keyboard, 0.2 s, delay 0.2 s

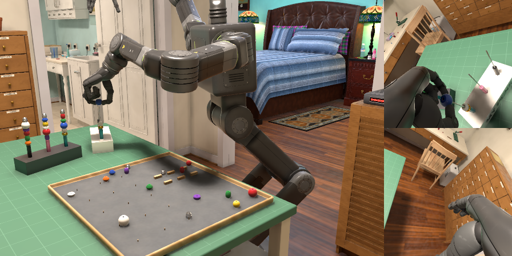R -382 -55 1679, 0 100 0, -97 0 -26, 96, tips 15 -12 123, 21 106 124, 4 106 125, -13 107 122, -28 104 102. L -315 268 1198, 0 100 0, 99 0 -13, 7, tips 18 -31 106, 18 -62 108, 7 -45 63, -10 -43 56, -22 -42 51. Base. Camera 423, 0 28 96, 100 1 0

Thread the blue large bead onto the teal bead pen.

L> f4 x7
